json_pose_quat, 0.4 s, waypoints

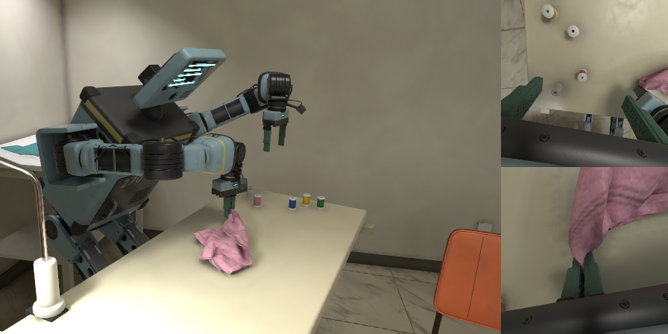R 438 49 793, -1 1 -100, -34 -94 -1, 3. L 496 244 997, 0 0 -100, 0 -100 0, 110. Base. Camera 1062 -1034 1303, -44 86 -27, 88 47 5
{"right": {"position": [0.438, 0.049, 0.793], "rotation": [0.004, -0.985, 0.174, 0.004], "gripper": 0.003}, "left": {"position": [0.496, 0.244, 0.997], "rotation": [0.000, 1.000, 0.001, 0.000], "gripper": 0.110}, "base": [0.000, 0.000, 0.000]}

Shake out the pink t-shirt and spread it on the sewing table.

{"right": {"rotation": [0.005, -0.985, 0.174, 0.004], "gripper": 0.043}, "base": [0.000, 0.000, 0.001]}
